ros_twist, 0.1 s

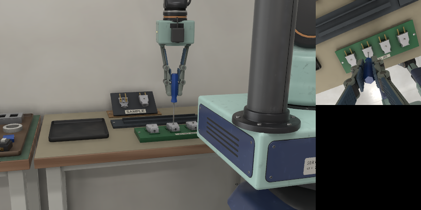R 422 110 986, 0 -1 -100, -13 -99 1, 16. Base. Camera -486 393 1179, 94 -24 -25, -25 -97 1

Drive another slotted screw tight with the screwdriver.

twist: {linear: {x: 0.000, y: -0.007, z: 0.000}, angular: {x: 0.01, y: 0.00, z: -2.25}}
gripper: {position: 0.000}
cmd_vel: {linear: {x: 0.000, y: 0.000}, angular: {z: 0.00}}
